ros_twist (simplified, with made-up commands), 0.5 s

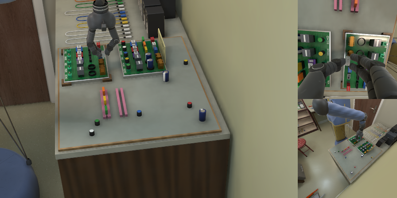R 671 12 96, -3 -1 -100, -99 -15 3, 9, tips 0 -16 176, 15 16 178, -15 15 178. Base. Camera 878 -1715 1112, -1 81 -59, 100 0 -3

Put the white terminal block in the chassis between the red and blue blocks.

twist: {linear: {x: -0.048, y: 0.165, z: -0.024}, angular: {x: 0.01, y: 0.02, z: 0.00}}
gripper: {position: 0.000}
thumb: {thumb_x: 0.000, thumb_y: 0.000, thumb_z: 0.000}
index: {index_x: 0.000, index_y: 0.000, index_z: 0.000}
middle: {middle_x: 0.000, middle_y: 0.000, middle_z: 0.000}
cmd_vel: {linear: {x: 0.000, y: 0.000}, angular: {z: 0.000}}
